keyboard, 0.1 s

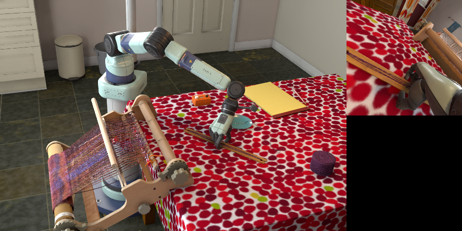R 234 973 1351, 5 100 -4, -60 0 -80, 21, tips 17 20 107, 18 67 108, 6 45 63, -10 42 57, -22 42 52. Camera 1731, 2 52 85, 100 -3 0

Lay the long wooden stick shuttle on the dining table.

> x2 thumb 0 2 0 index 0 1 0 middle 0 0 3 ring 0 -1 2 little 0 0 2
